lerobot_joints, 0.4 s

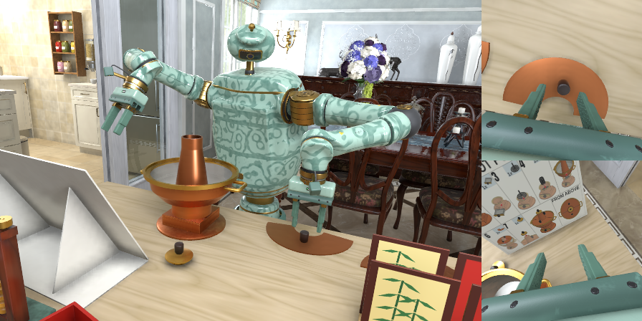R joints 129 20 -104 92 -125 87 -132, 633 -66 1042, 57 1 -82, 1 -100 0, 55. L joints 86 93 -85 123 113 -95 77, 375 436 837, 0 -1 -100, 32 -95 1, 54. Torso joints 224. Base. Camera 1098 810 1234, -73 -62 -28, -66 75 5
{"right_j1.pos": 128.7, "right_j2.pos": 20.2, "right_j3.pos": -103.8, "right_j4.pos": 91.6, "right_j5.pos": -125.2, "right_j6.pos": 86.7, "right_j7.pos": -131.7, "right_grip.pos": 50, "left_j1.pos": 86.1, "left_j2.pos": 93.1, "left_j3.pos": -84.6, "left_j4.pos": 122.7, "left_j5.pos": 113.3, "left_j6.pos": -94.7, "left_j7.pos": 77.4, "left_grip.pos": 49, "t1.pos": 223.9, "forward.pos": 0.0, "left.pos": 0.0, "turn_left.pos": 0.0}

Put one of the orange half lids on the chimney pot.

{"right_j1.pos": 128.7, "right_j2.pos": 20.2, "right_j3.pos": -103.8, "right_j4.pos": 91.6, "right_j5.pos": -125.2, "right_j6.pos": 86.7, "right_j7.pos": -131.7, "right_grip.pos": 50, "left_j1.pos": 83.3, "left_j2.pos": 91.5, "left_j3.pos": -86.8, "left_j4.pos": 121.6, "left_j5.pos": 108.0, "left_j6.pos": -89.4, "left_j7.pos": 76.0, "left_grip.pos": 45, "t1.pos": 223.8, "forward.pos": 0.1, "left.pos": 0.1, "turn_left.pos": 0.0}
